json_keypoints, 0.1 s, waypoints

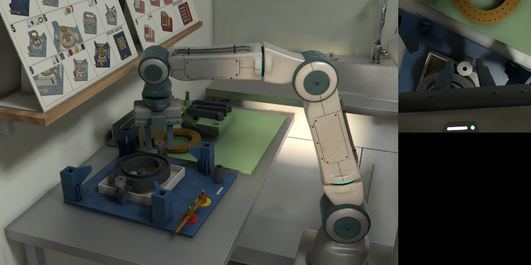R 520 96 78, 7 -16 -98, -90 -44 0, 39. Base. Camera 58 1060 623, 31 -84 -43, -94 -34 -1
{"arm": {"points": [510.8, 115.2, 195.9, 546.1, 109.3, 77.7, 493.3, 83.6, 77.8]}, "base": [0.0, 0.0, 0.000]}

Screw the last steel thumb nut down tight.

{"arm": {"points": [517.8, 98.9, 198.4, 544.9, 110.7, 78.5, 493.4, 82.5, 78.4]}, "base": [0.0, 0.0, -0.001]}
